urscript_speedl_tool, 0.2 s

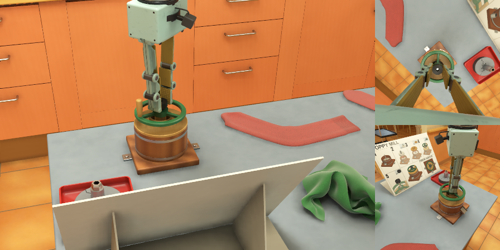R -60 545 985, 0 100 0, -52 0 -85, 34. Camera 706, 0 53 85, 100 -1 0

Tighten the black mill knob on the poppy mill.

speedl(in_tool([-0.001, 0.002, 0.000, 0.01, 0.01, 0.00]), a=5)
rq_move(184)
